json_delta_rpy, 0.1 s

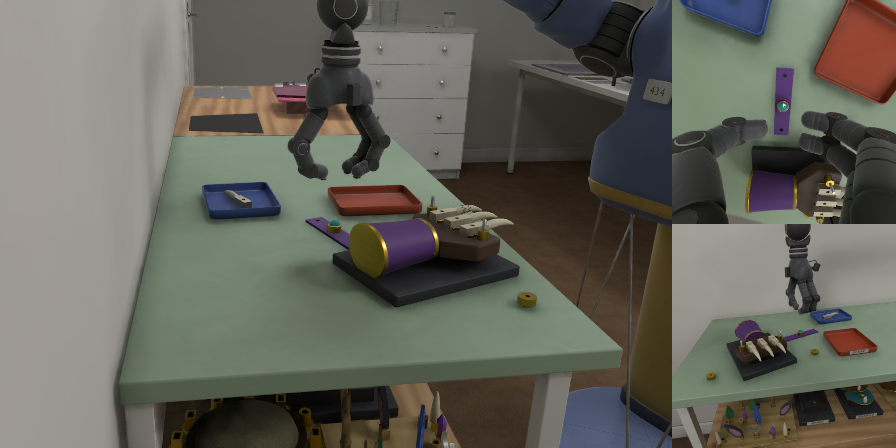R 814 -154 921, 0 0 -100, -100 1 0, 38, tips 0 -31 159, 15 29 160, -15 30 160. Camera 1366 749 1225, -49 -80 -34, -86 51 3

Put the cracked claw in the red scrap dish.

{"arm": {"position": {"x": 0.3, "y": 0.4, "z": 7.9}}}
